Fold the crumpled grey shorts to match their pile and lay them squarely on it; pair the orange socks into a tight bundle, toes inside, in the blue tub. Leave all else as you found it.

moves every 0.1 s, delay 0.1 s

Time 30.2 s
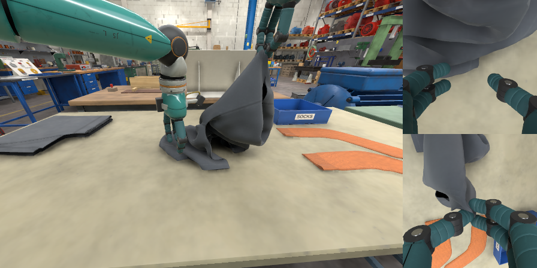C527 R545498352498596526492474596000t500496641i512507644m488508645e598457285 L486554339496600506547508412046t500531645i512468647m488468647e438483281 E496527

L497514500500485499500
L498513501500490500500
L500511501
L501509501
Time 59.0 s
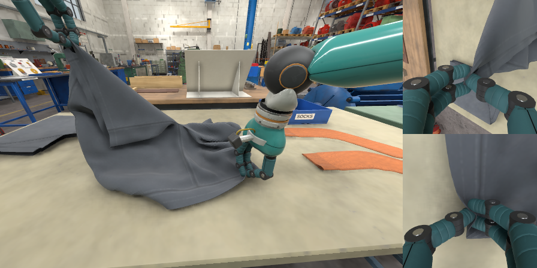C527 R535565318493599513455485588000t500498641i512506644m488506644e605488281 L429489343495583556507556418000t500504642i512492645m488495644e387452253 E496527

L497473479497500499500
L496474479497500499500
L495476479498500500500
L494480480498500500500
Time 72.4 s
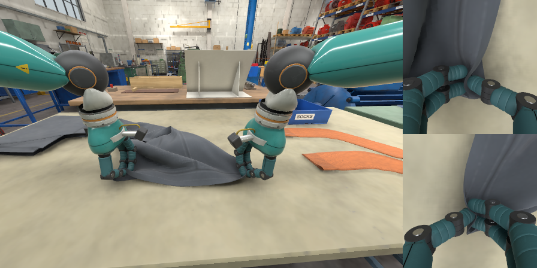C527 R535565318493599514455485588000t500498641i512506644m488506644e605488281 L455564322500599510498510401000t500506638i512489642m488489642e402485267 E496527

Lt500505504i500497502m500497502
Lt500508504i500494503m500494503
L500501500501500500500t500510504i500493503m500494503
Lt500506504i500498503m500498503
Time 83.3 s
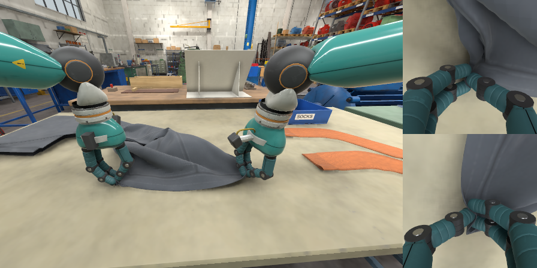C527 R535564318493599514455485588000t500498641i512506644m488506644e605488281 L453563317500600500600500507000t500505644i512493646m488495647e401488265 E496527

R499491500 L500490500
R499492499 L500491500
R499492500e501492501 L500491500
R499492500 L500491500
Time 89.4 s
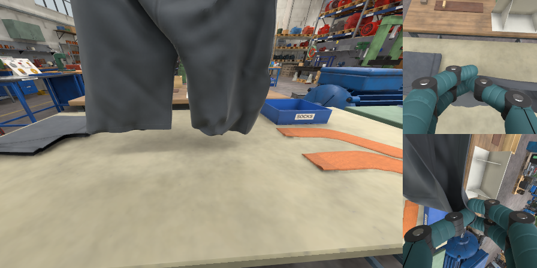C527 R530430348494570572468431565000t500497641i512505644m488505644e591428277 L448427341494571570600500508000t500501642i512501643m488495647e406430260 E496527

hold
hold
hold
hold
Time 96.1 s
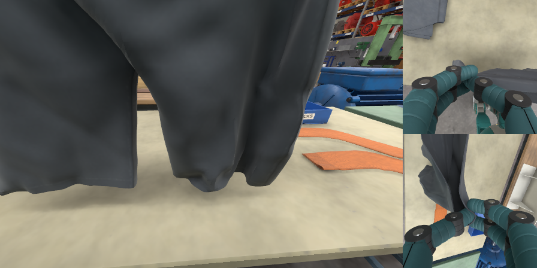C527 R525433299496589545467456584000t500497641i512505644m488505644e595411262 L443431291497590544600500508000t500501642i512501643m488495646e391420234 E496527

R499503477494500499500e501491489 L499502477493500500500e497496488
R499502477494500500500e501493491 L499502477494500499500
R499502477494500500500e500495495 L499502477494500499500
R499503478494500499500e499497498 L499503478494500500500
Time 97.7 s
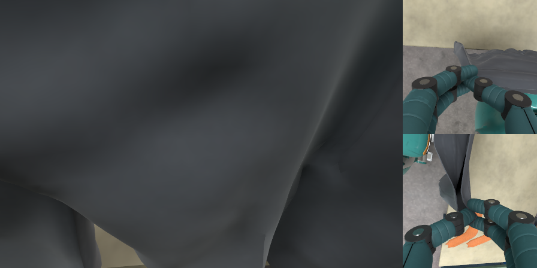C527 R525443272498598522466479592000t500498641i512505644m488505644e597408257 L442441264499598520600500508000t500501642i512501643m488495646e385422224 E496527

R500526501498500500500 L500526500498500500500
R500525500 L500525499498500500500
R500525500498500500500 L500525500
R500526500e503506504 L500525500498500500500
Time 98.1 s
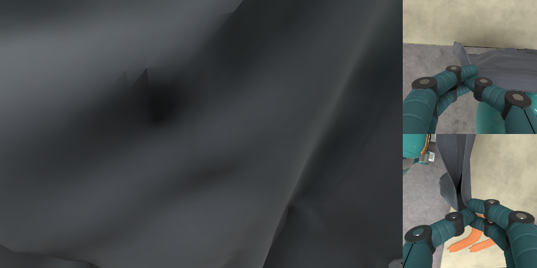C527 R524454272498598520466481592000t500498641i512505644m488505644e599412260 L442452264499598518600500508000t500501642i512501643m488495646e382426223 E496527

R500526501498500500500 L500526500
R500525501e503511509 L500526500498500500500
R501526500498500500500 L500526500
R500524500 L500523500499500499500
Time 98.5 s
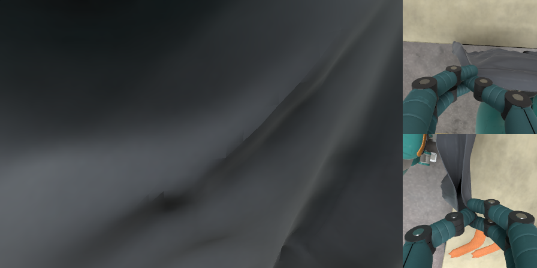C527 R524466272499598517466483593000t500498641i512505644m488505644e600416263 L442464264499599515600500509000t500501642i512501643m488495646e380429222 E496527

R500515500499500500500 L500515500
hold
L500500499
hold
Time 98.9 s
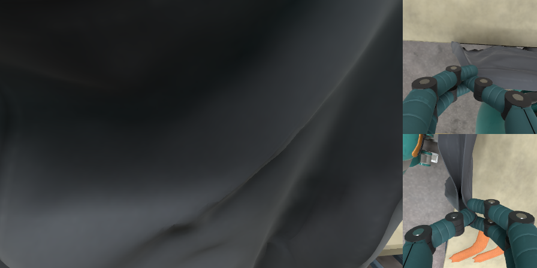C527 R524473272498599516466484593000t500498641i512505644m488505644e600419265 L442470264499599514600499509000t500501642i512501643m488495646e379431221 E496527

hold
hold
hold
R499505510 L499505510
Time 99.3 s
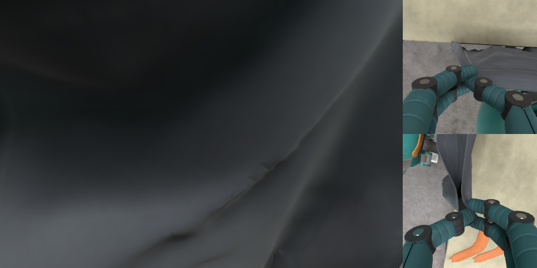C527 R524473272498599516466484593000t500498641i512505644m488505644e600419265 L442470264500599514600499509000t500501642i512501643m488495646e379431221 E496527

R498511520501500500500 L498511520501500501500
R498514525502500500500 L498514525
R498513525 L498513525502500500500
R498513524502500500500 L498513523e502501508
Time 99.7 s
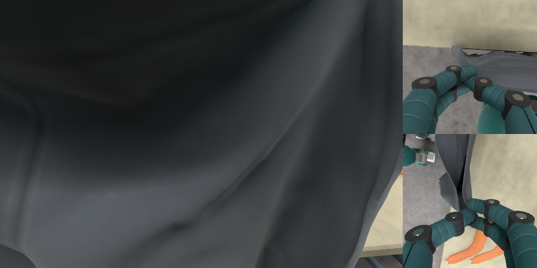C527 R524476278498599517466483593000t500498641i512505644m488505644e600422268 L442474271499599515600500509000t500501642i512501643m488495646e380432225 E496527

R498513523 L498512523502500500500
R498512523502500501500 L499512523502500500500
R498513525502500501500 L499513524502500500500
R498513525502500500500e497506506 L498514524502500500500
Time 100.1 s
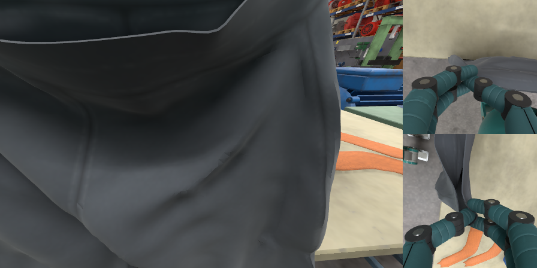C527 R523482289498598519466481592000t500498641i512505644m488505644e599426272 L441480281499599517600500509000t500501642i512501643m488495646e381433229 E496527

R498513524502500500500 L498514524502500501500
R498512523502500500500 L498513523502500501500
R499513524502500500500 L498513523502500500500
R498516523503500500500 L498516522503501500500
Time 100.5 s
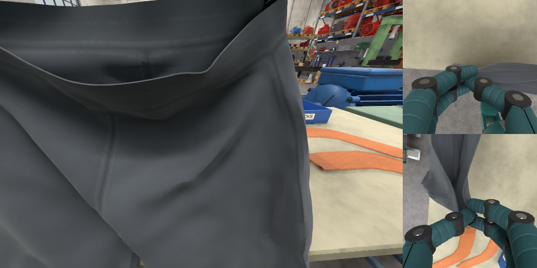C527 R522488299498598521466479592000t500498641i512505644m488505644e597429275 L440486292498598519600500509000t500501642i512501643m488495646e382436235 E496527

R498519522503500501500 L498519522503501500500e503504509
R498520521503500501500 L499519521503500500500
R499520521503500500500 L499519521504500500500
R498519521504500500500 L499520521504500500500
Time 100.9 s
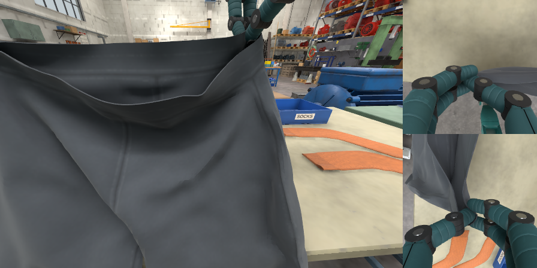C527 R521495309498597525466476591000t500498641i512505644m488505644e596434278 L439493302498597523600500508000t500501642i512501643m488495646e383438239 E496527

R498520522 L498520521503500500500
R498519522503500501500e495509506 L498520521503500500500
R498520522504500501500 L498520521503500500500
R499520521504500500500 L499520521503500501500
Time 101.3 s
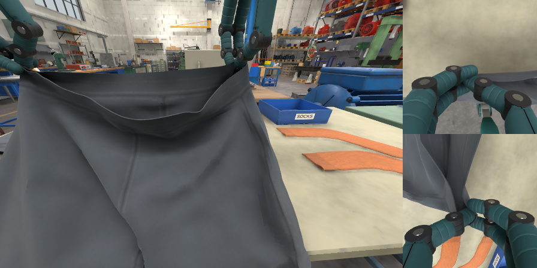C527 R520504318497596529466472590000t500498641i512505644m488505644e594439282 L438502311498596527600499509000t500501642i512501643m488495646e384441244 E496527

R499520521503500500500 L498520521504500501500
R498519522503500501500 L499520522504500500500
R498520522503500501500 L498520522503500500500
R498520521503500500500 L498520521503500500500
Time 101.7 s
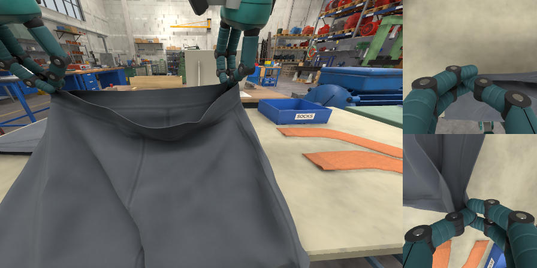C527 R520513327497594533466468588000t500498641i512505644m488505644e591444284 L437510320497595532600500509000t500501642i512501643m488495646e386446249 E496527

R499520522504500500500 L498520521504500500500
R498520522504500500500 L499521521504500500500e507508511
R498520521503500501500 L499520521503500500500
R499519520504500501500 L498518521504500500500
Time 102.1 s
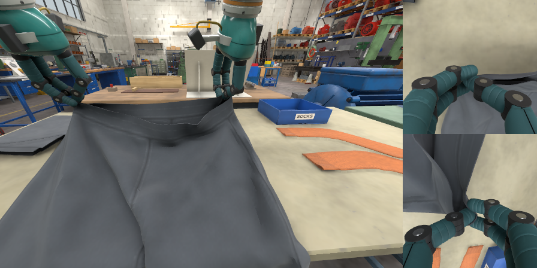C527 R519522337497593538466464587000t500498641i512505644m488505644e588450287 L437519329497593536600500509000t500501642i512501643m488495646e389450254 E496527

R499519520505501500500 L498519520504500500500
R498518520505500500500e491510504 L499518519505500501500
R498517520505500501500 L499518519505500501500
R499518520505500501500 L499518519505500500500
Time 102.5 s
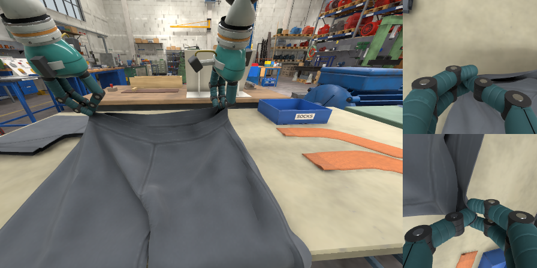C527 R518530345497590543466459585000t500498641i512505644m488505644e585456289 L436527338497591541600500509000t500501642i512501643m488495646e392455259 E496527

R499519519504500501500 L498519519505500500500
R499518520504500500500 L498518519505500501500
R499518520505500500500 L498518520505500501500
R498518519505500501500 L499518520505500500500
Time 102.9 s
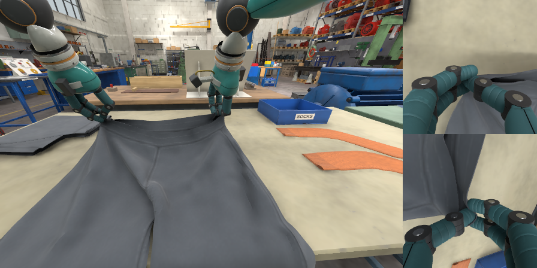C527 R517538354496588548467453582000t500498641i512505644m488505644e581462291 L435535347496588547600500509000t500501642i512501643m488495646e394461262 E496527

R499518520505501501500 L499518519505501500500
R499518520505500500500 L498518519504500500500
R499519520505500500500 L498519519504500500500
R499518520505500501500e487514501 L499519520505500501500
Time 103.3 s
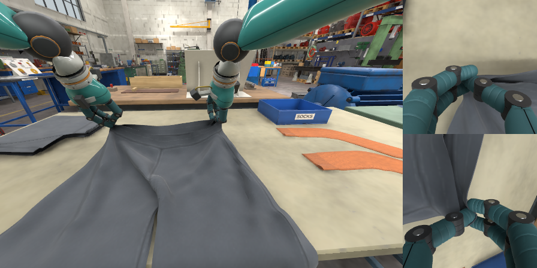C527 R517546363495584554467448579000t500498641i512505644m488505644e577469292 L434543355496585552600499509000t500500642i512501643m488495646e398468266 E496527

R499517518504500501500e487513501 L499517518505500501500
R499510511503500500500 L499510511t500478485
R500505503
L500499501
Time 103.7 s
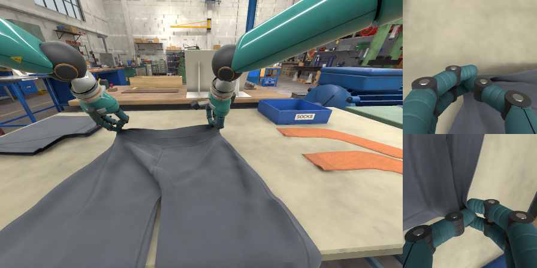C527 R516552370495581558467444576000t500498641i512505644m488505644e572475292 L434550362495582557600500509000t500500642i512501643m488495646e402474269 E496527

hold
hold
hold
hold
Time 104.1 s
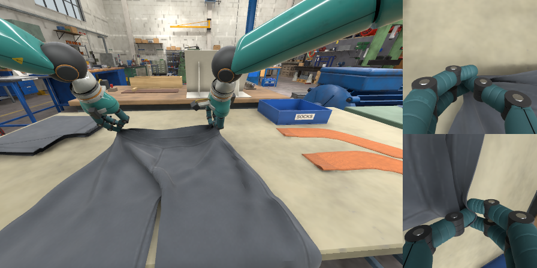C527 R516552370495581559467443576000t500498641i512505644m488505644e572475292 L434550363495582557600500509000t500500642i512501643m488495646e402474269 E496527

hold
B503500500
L500500500 B513500500
B527500500
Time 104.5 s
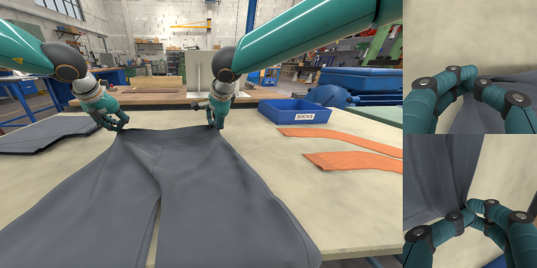C526 R516552370495581559467443576000t500498641i512505644m488505644e572475292 L434550363495582557600500509000t500500642i512501643m488495646e402474269 E496527

B542500500
B552500500
B556500500
B552500500
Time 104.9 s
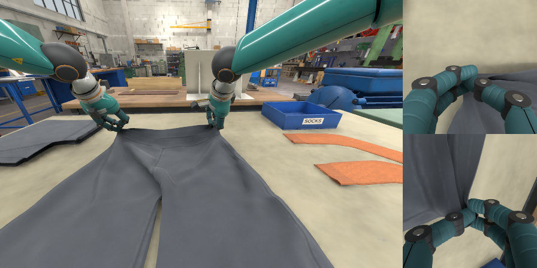C526 R516552370495581559467443576000t500498641i512505644m488505644e572475292 L434550362495582557600500509000t500500642i512501643m488495646e402474269 E496527

B541500500
R500498498 B527500500
hold
hold
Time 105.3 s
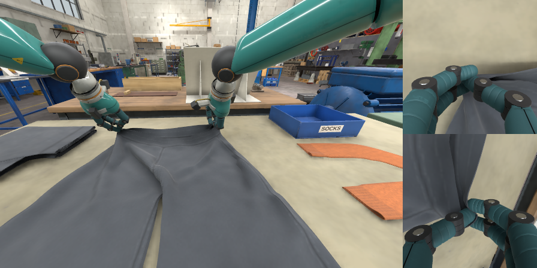C527 R516553370495581558467444576000t500498641i512505644m488505644e572475291 L434550362495582557600500509000t500500642i512501643m488495646e402473268 E496527

hold
hold
hold
hold
